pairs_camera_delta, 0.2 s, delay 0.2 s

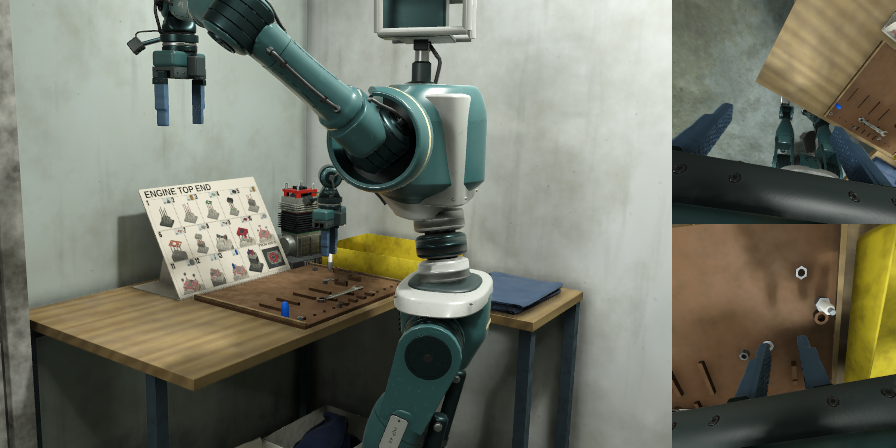R -19 75 1988, -1 98 18, 49 -15 86, 30. L -289 -197 1335, -1 98 18, 34 -16 93, 110. Base. Camera 1330, 2 -98 -18

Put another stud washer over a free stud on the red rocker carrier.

R: position x=+4 y=+11 z=-25 rotation rx=+0.1 ry=-3.6 rz=-0.6 | L: position x=+0 y=+0 z=+0 | base forward=+0 left=+0 turn_left=+0.0
